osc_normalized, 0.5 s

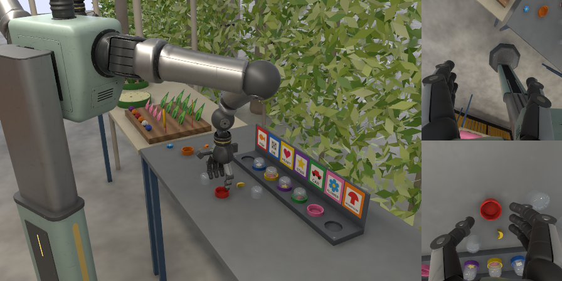R 335 -346 65, 1 3 -100, 50 87 4, 64, tips 0 -42 145, 23 40 147, 0 40 147, -23 40 147. L 299 261 460, -1 -1 -100, 1 -100 1, 126, tips 0 76 145, 23 -74 147, 0 -74 147, -23 -74 147. Base. Camera -659 -998 780, 74 52 -43, 57 -82 -2

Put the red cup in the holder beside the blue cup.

[-0.001, -0.001, -0.160, 0.000, 0.000, 0.000, -0.02, 0.000, 0.000, 0.000, 0.000, -0.006, 0.000, 0.000, 0.000, 0.000, 0.000, -0.007, 0.000, 0.000, 0.000, 0.000, 0.000, 0.000, 0.000, -1.00, 0.000, 0.000, 0.000, 0.000, 0.000, 0.000, 0.000, 0.000, 0.000, 0.000, 0.000, 0.000, 0.000, 0.000, 0.000]
